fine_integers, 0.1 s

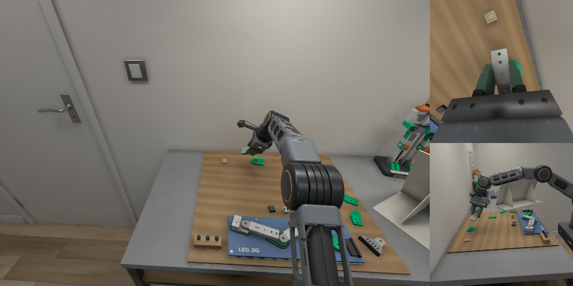R 716 60 126, 34 33 -88, 94 -22 28, 29. Base. Camera 28 173 622, 82 6 -57, 7 -100 0
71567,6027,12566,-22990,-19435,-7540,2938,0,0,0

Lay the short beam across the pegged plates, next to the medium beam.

68018,3893,12327,-20535,-23689,-5496,17,-1,0,0
